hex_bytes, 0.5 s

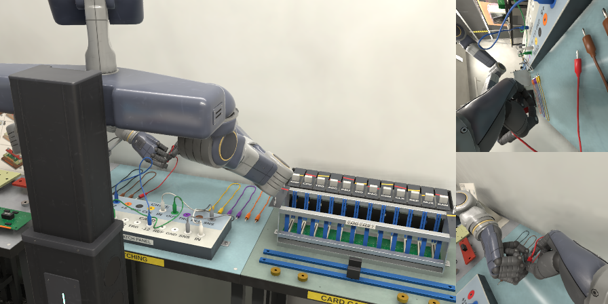R -185 658 1507, -74 64 -20, -13 16 98, 0, tips 15 36 124, 16 56 125, 7 44 71, -10 40 63, -21 39 56. L -191 688 1502, 75 61 27, -34 0 94, 0, tips 17 -38 106, 19 -51 108, 7 -45 63, -10 -43 56, -22 -42 51. Base. Camera 787, 0 39 92, 100 -1 0

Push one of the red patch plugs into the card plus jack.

800800800800800800FFF7DD7178717CC8DB8728018027D08018007DE7FA8037DF800800800800800800FFF800800800800800800800800800800800800800800800800800800
